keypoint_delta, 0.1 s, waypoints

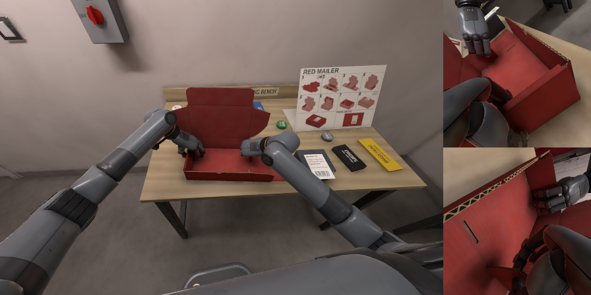R 122 579 462, 12 81 57, -99 8 9, 0, tips 17 32 106, 24 47 107, 6 45 63, -14 43 57. L -137 591 445, -6 100 1, -100 -6 0, 22, tips 18 -36 121, 25 -64 123, 6 -85 124, -15 -76 121. Base. Head -10 50. Camera 619, 0 76 65, 100 0 0

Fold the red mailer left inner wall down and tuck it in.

R501511502501502496501503495t503519490i499482484m500500500r500500500 L500505503519502500487500500t500482494i499513497m500504500r500504500 B500500500 E500500
